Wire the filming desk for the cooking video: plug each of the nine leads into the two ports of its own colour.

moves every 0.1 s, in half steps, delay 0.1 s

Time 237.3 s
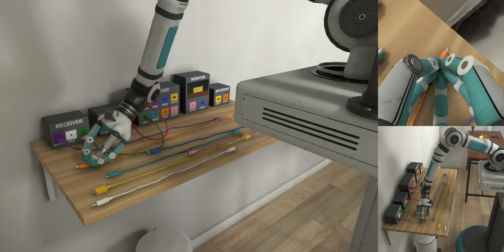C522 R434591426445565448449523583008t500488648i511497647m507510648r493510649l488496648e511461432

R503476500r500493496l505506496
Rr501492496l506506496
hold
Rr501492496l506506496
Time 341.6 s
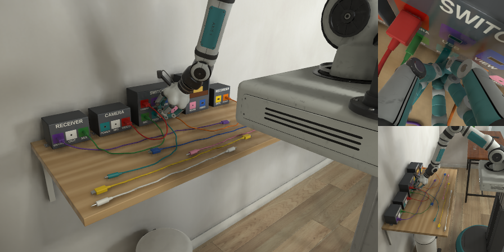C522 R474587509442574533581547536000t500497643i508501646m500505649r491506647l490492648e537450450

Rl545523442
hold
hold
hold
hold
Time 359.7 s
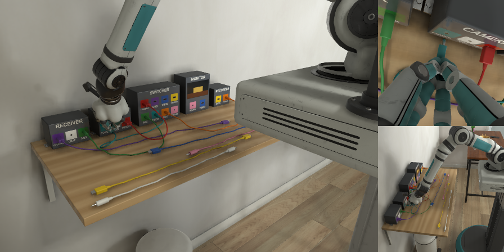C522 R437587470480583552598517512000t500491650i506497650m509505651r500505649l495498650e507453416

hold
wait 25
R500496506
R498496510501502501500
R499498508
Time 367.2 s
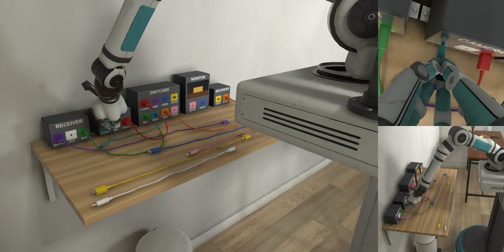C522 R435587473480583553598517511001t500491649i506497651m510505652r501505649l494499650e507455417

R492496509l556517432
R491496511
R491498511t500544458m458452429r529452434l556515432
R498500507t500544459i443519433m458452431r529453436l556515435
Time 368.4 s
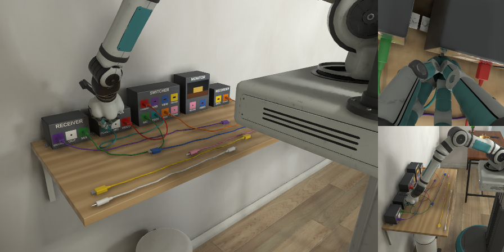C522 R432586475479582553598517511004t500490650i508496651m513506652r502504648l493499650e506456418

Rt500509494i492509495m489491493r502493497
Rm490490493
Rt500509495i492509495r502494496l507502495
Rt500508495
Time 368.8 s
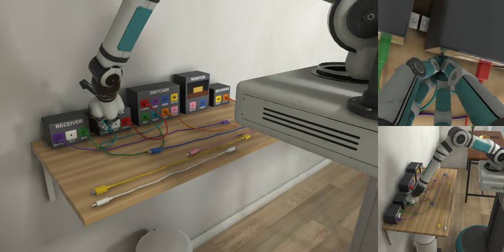C522 R432586475479582553598517511005t500489649i509496651m513507652r502505649l491499650e506456418

R503498500m492488493r503495497
Rt500506496i495508496m492491494r501497498l505502497
Rt500499497i502505497m496497496r496503499l498500499
Rt500493497i510503497m501504495r490512501l491497498
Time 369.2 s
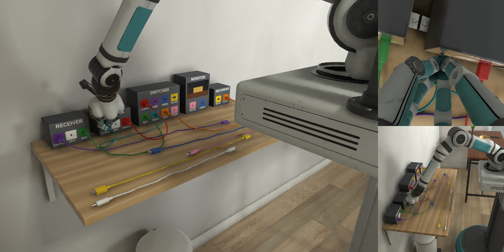C522 R432586475480582553598517511006t500489648i509496651m514507652r503505648l491499649e506456418

Rt500491498i512502497m502506495r488514500l489496498
Ri511501498r491510498l491497498
Rt500498501i507501500m503500498r493506499l496498500
R506496498501494501500t500498500i508498501m504501499r492505499l497498500
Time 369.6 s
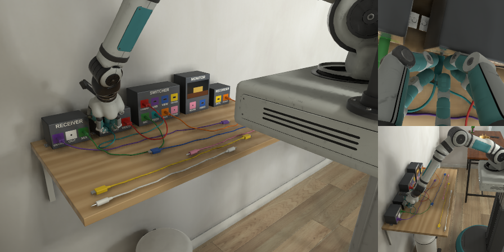C522 R432586475480582553598517511022t500480646i516498646m516513647r494515646l481496647e506456418

R512494495504486502500t500497500i510496501m505503499r492504499l496498500
R516494491505480503500i509496501m502504500r496502501l497499500
R516496491504480504500i506495501m499504500
R516496494505480503500t500500501i501497500m497502500l500499500
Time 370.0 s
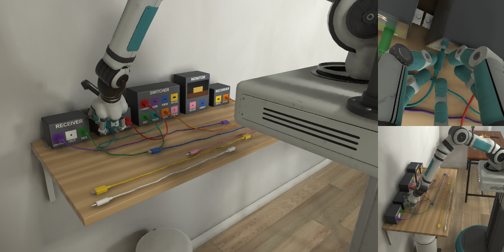C522 R434586474472581553596518522031t500477646i525495647m520515647r487519646l478494647e508454418

R512496495505478503500t500501500i498500500m496501500r501499500l501500500
R507498496505478503500t500501500i497501500
R504498499507478505500i497501500m497500500l501500500
R504498499504484504500
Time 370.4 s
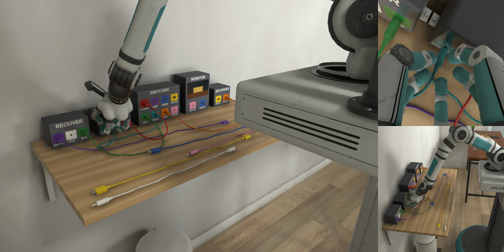C522 R435585473462578551591519538029t500478646i523494647m516517647r487518647l479494647e510451419

Ri498500499m498500500
Rt500501500
hold
Rm499500500
R501502501i499500500
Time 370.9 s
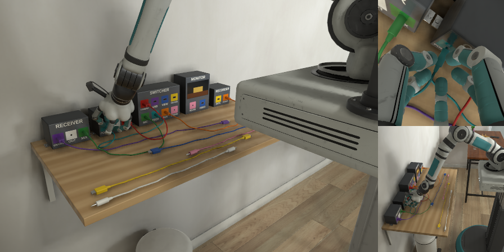C522 R435585473459577549588520542027t500479646i521494646m514517647r488518647l479493647e511451420

R498506504501500499500i499499500m498500500r500499500l501500500
R498506504m499500500
R500504503
hold
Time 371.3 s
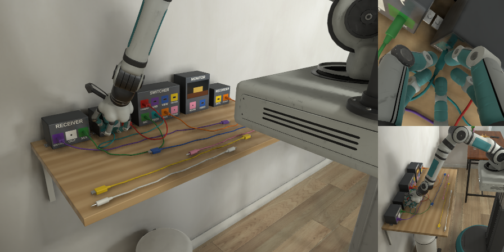C522 R434587474459577550588519542027t500479646i520493646m513517647r487517647l480494647e510452420

hold
Rt500501500i498501500m499498500r501498500l502501500
R503498500t500504500i496502500m497496500r503496500l505502500
Rt500504500i496502500
Rt500504500i495501500m497496500r503496500l505502500
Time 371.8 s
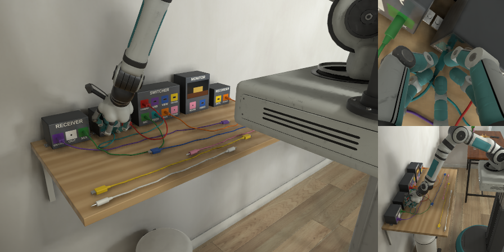C522 R434587474459577550588519542022t500481646i518494647m511515647r489515647l482495647e510453420

Rt500504500i495501500m497496500r503496500l505501500
Rt500504500i495501500m497496500r503496500l505501500
Rt500504500i495502500m497496500r503496500l506502500
Rt500505501i495502500m496495500r504495500l506502500
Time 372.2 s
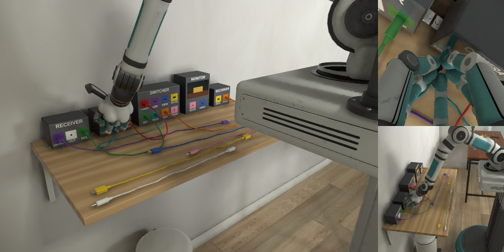C522 R434587474459577550588519542012t500486646i513496647m508511647r492511647l488496647e510453420

Rt500505500i495502499m496495499r501499499l501501499
Rt500506500i493502500m495494501
Rt500507499i492503501m495493501
Rt500504498i492503500r502496498l504501498
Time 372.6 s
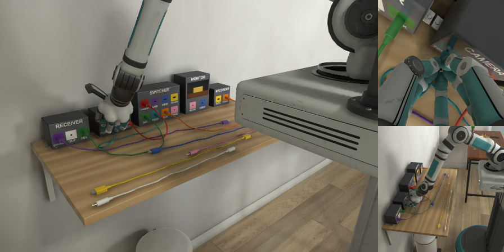C522 R434587474459577550588519542007t500489648i510497649m506509650r492511648l488496648e510453420

Rt500505497i493502494m496493493r505493497l508502497
Rt500505496l508502496
R503498500
Rt500504497m496494494l508503496
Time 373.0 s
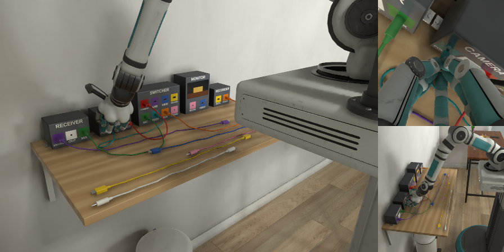C522 R434587474459577550588519542005t500490648i510497648m505508649r493510648l489496648e510453420

Ri494502496r503494496
Rm495494496l507503496
R501500501
Ri495502496m495494496
R501498501
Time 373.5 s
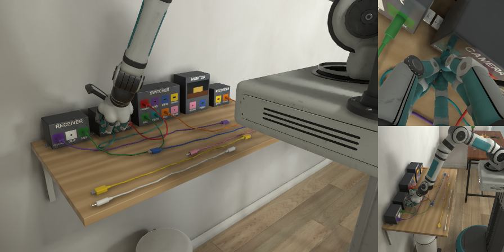C522 R434587474459577550588519542006t500490647i510497648m505508648r493511647l489496648e509453420

R500496506m494494496
R497494508
R495494510i495502497r503493496
R494496511
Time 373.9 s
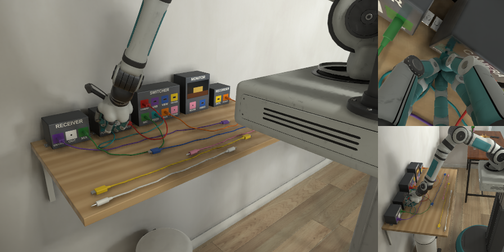C522 R434587475459577550588519542006t500490647i510497647m504508648r492511648l488496648e509453420

R492496512t500503498
R491494514
hold
R492494512i495501497l511502495
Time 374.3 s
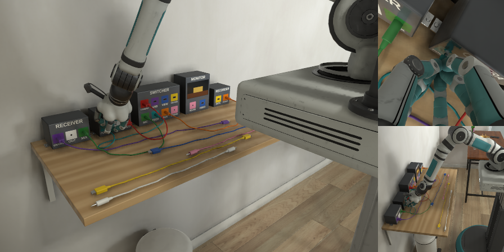C522 R433587475460577549589519542005t500491646i511498647m502507647r490512648l485497649e509454421

hold
hold
R494496511503500503500
hold
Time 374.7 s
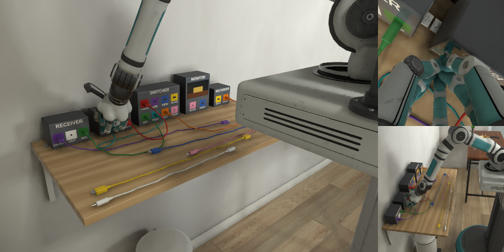C522 R433587475460578549588519543005t500491646i511498647m501506646r489512649l484497649e509454421

Rm498496498
R495494510
R499494508
R499494508
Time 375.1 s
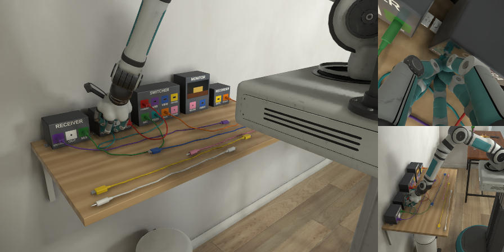C522 R433587475460577549588519543004t500491646i511498647m500506646r489512649l484497649e510454421

R499492508i496501498
hold
hold
hold
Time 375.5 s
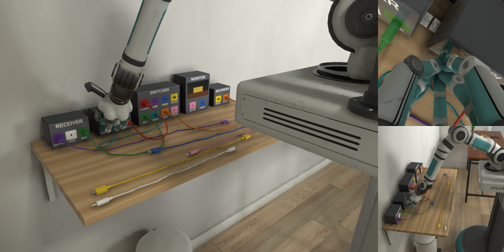C522 R433587475459577549588519543004t500491646i511498647m500505646r489512648l484496649e510453421

hold
R497494508
R494492511
R492492515m498496498
R489494518i496501497
R491498514
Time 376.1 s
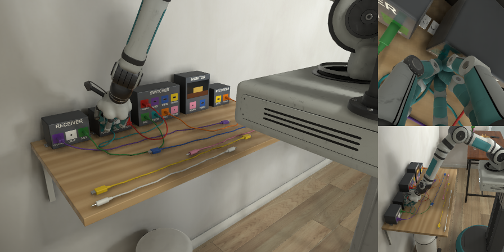C522 R433586476459577549588519543004t500491646i511498647m500505646r489512648l484496649e510453421

R492496515
hold
hold
R497498508
R501498501m498497498
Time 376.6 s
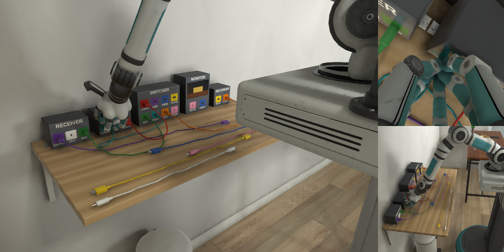C522 R433586476460578549588519543004t500491646i511499646m500505646r489511648l483496650e510453422

Rt500498500i500499499m501501499r504496497l509502495
R500498503t500491500i507497500m506508500r499502498l500500497
Rt500487500i512495500m509512500r496506498l495498497
Rm508512502r496506499l494498498
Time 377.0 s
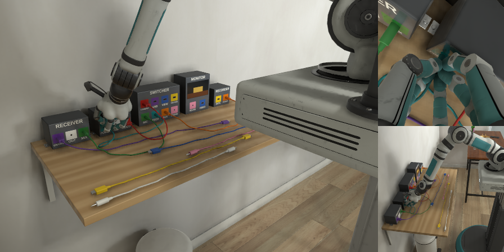C522 R433586476459577549588519543006t500488646i513497646m502505645r490512648l484495649e510453421

Ri512495502m506508501
Rt500498501i513495505m504504501l497499500
Ri514495505
R500494503i514494506m502501500r500501500
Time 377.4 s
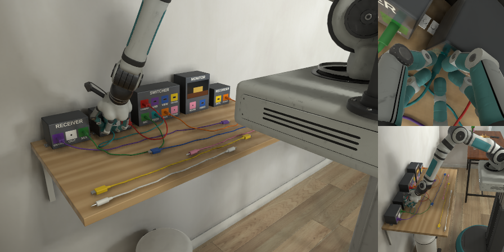C522 R433586476459577550588520543026t500478646i514496643m510517646r486517646l479493646e510453421

R501494501i515494506r501501500
R501492499i515493506
R506486495i515493506m501500500
R509480492t500501500i508496504r501499500l501500500
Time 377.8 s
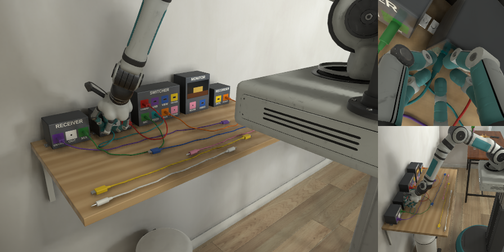C522 R433586476459576550588520543028t500478647i517495645m511518646r486518647l479493646e510453421

R516474485t500504498i497501499m498496498r503496498l504501498
R524464482500502500500t500509496i485506493m494490495r507490495l511503495
R539460484500510500500t500501500i496503498m501500500r500500501l500500501
R550462490500518500500t500497502m502503502r498503502
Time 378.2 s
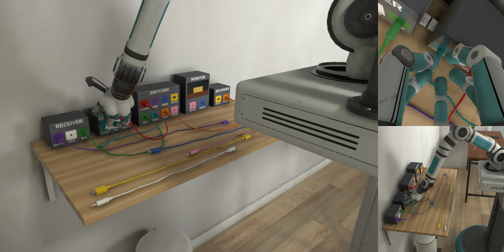C522 R436581473459576550588520542020t500482645i519493646m510514645r489514645l483494645e513447419

R558470502500526500500t500495502
R563478511500532500500
R568486517501540501500l499500500
R572492521503544500500
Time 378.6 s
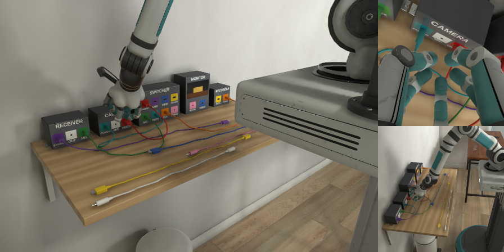C522 R448574474468576557595520526026t500479646i520494646m512517646r488517647l480494647e517440416

R574496526503546500500
R575498527503546500500
R576500529503546500500
R578500530503546500500
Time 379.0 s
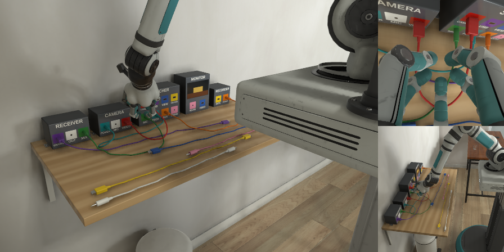C522 R463573479489575565598521493026t500479646i520494646m512517646r487517647l480494647e519439416

R577502533501548499500
R579504534501548499500
R579508534503548497500
R577508536504548499500
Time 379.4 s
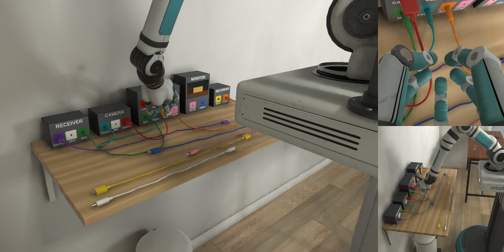C522 R481574487512574566589521460026t500479646i520494646m512517646r487517647l480494647e520440420

R576510534503546500500
R576510534501546499500
R573510534503544497500
R569512535503542497500
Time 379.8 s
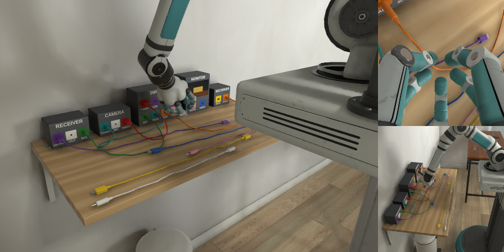C522 R497576494535573559570521432026t500479646i520494646m512517646r487517647l480494647e520444428

R570516534501542499500
R572520535501542499500
R570524534501540499500
R563528532501536499500
